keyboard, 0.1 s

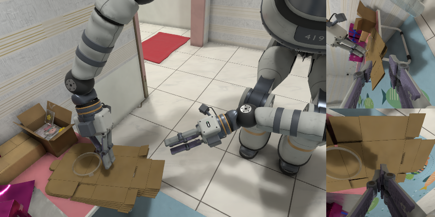R -189 491 383, 15 93 -33, 97 -21 -15, 0. L -3 505 445, -93 34 -10, 28 88 37, 36. Camera 817, -4 63 77, 100 7 0

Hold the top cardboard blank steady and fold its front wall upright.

-
